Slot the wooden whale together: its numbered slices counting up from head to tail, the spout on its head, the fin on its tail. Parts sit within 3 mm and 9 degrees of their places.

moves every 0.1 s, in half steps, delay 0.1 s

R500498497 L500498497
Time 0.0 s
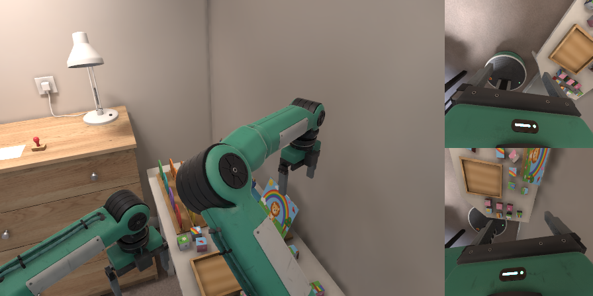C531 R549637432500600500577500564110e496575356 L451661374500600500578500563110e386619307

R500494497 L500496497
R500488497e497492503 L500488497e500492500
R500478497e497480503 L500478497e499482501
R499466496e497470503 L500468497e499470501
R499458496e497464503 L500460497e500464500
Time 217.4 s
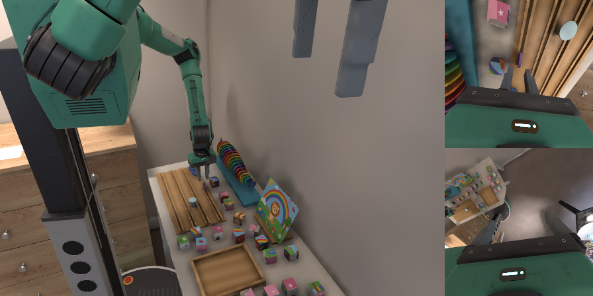C531 R524522330500600500511500401110e490461417 L476705530500600499407499463025e459585596

L499498499
hold
L500500500
L500508500
L497516500
L497524500
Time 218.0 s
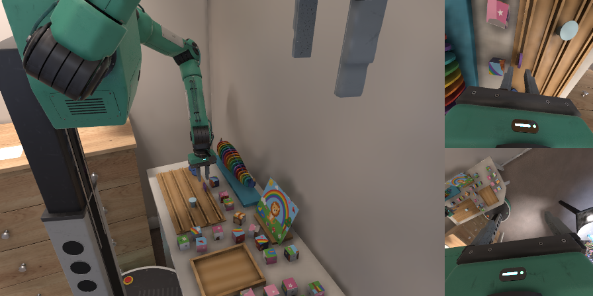C531 R524522330500600500511500401110e490461417 L476705530500600499407499464025e459585596

L499528501
L500524500
L499518501
hold
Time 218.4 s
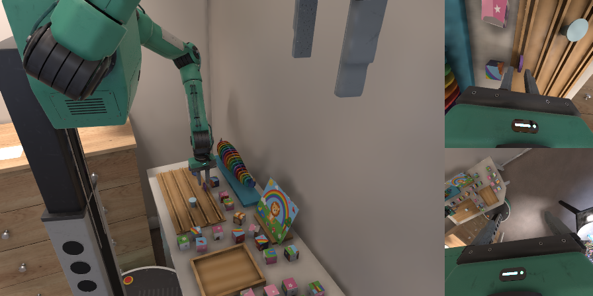C531 R524522330500600500511500401110e490461417 L476711530500600499407499464025e459589594

L499502499
hold
L499498499501500499475
hold
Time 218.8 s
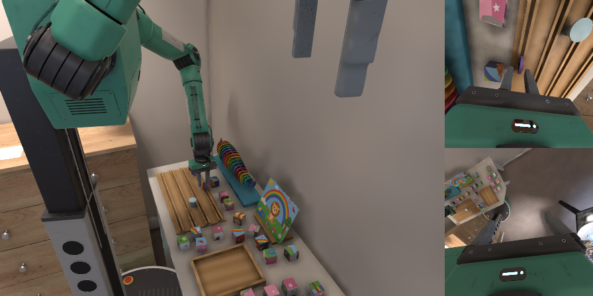C531 R524522330500600500511500401110e490461417 L476712530500600499407499464025e459589593

hold
hold
L499492499
L499480499
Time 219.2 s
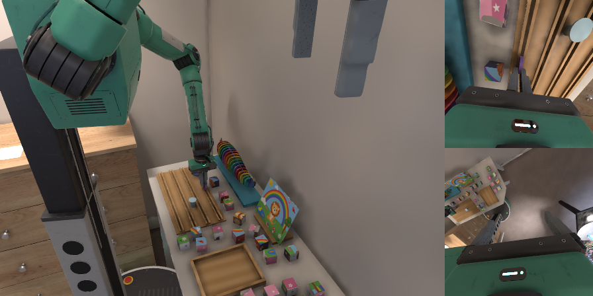C531 R524522330500600500511500401110e490461417 L476712530500600499407500464005e459589593

L499468499500494500500
L500462500500484500500
L503456497500474500500e496480516
L510450493500466500500
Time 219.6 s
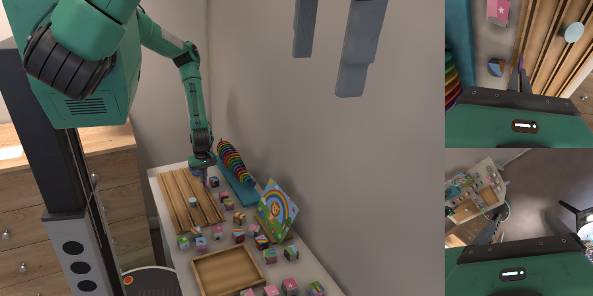C531 R524522330500600500511500401110e490461417 L476707530500600499409500459005e458587596

L517448491500464500500
L523448488500462500500
L527452487500462500500
L531456486500462500500
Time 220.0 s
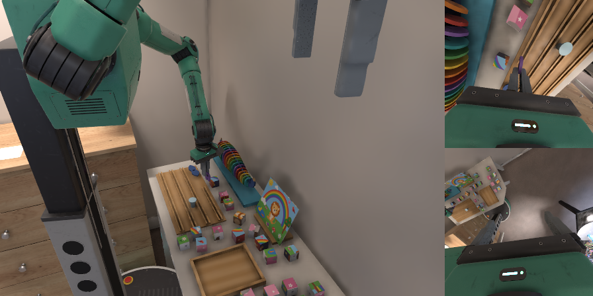C531 R524522330500600500511500401110e490461417 L480696529500600499422500437005e457583599

L534458483500462500500
L538462481500462500500
L539466480500464500500
L541468478500464500500e523498488
